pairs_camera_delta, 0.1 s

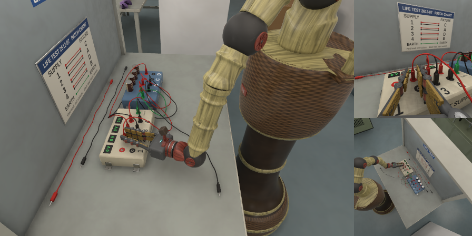R -193 69 867, -91 -23 34, 40 -63 67, 22. Base. Camera 730, 0 -73 -68

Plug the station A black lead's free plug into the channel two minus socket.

position x=+4 y=+2 z=-1 | base forward=+0 left=+0 turn_left=+0.0
